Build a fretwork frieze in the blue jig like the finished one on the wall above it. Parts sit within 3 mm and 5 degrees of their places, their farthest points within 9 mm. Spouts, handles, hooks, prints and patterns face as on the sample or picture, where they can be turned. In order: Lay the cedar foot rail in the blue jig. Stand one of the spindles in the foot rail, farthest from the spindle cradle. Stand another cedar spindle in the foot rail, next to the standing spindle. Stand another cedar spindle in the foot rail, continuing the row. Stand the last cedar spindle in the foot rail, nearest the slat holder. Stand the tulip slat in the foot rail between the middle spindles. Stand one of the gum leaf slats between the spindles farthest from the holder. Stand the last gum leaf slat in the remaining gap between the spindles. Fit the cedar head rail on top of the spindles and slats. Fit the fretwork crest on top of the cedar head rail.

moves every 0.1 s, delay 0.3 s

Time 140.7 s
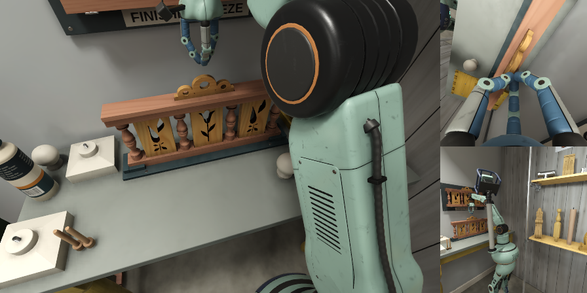C549 R494561373500600500473500596000t500493648i508504647m494504648e530526299 E483549

R527497474t500460497i536521498m462522497
R532496469t500476496
R533496468t500489498
R531496469
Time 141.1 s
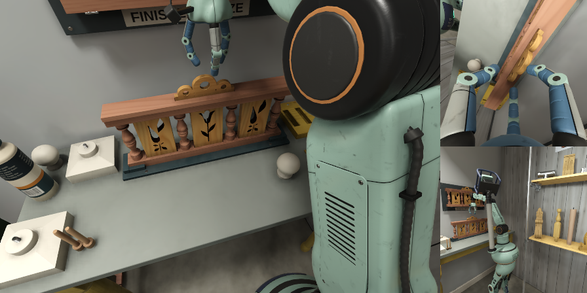C549 R500561367500600500473500596067t500457650i536521649m466520650e533522293 E483549

R529496472
R521497480
R514499487
R506500495
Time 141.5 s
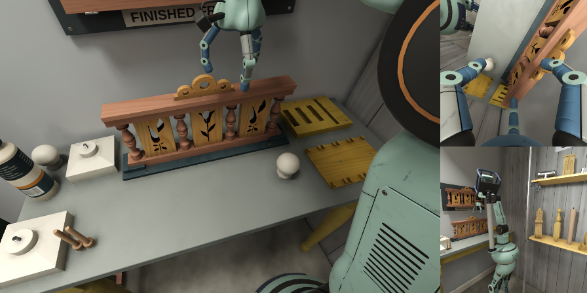C549 R514559354499600500473500596103t500440647i551530647m448530647e543513276 E483549

hold
hold
hold
hold
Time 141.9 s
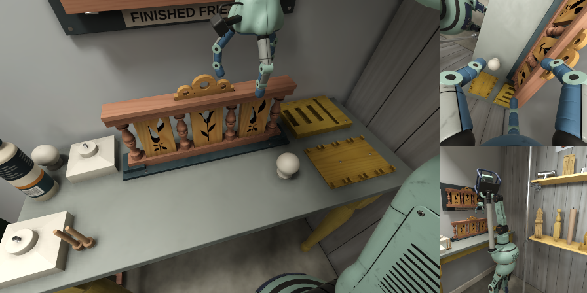C549 R519559349499600500473500596104t500440647i552530647m448530647e546511269 E483549

hold
hold
hold
hold
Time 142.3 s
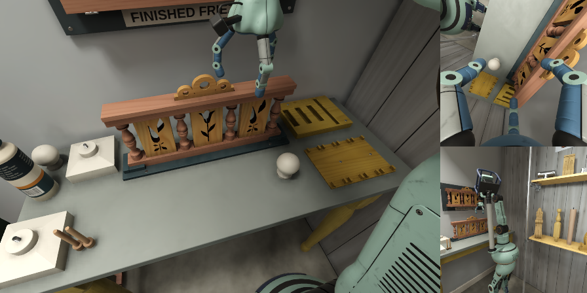C549 R519559349500600500473500596104t500440647i552530647m448530647e546511269 E483549

hold
hold
hold
hold
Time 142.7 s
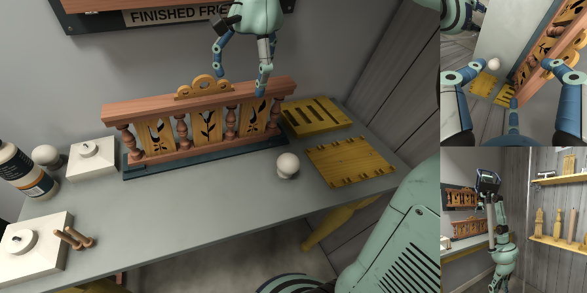C549 R519559349500600500473500596104t500440647i552530647m448530647e546511269 E483549

done
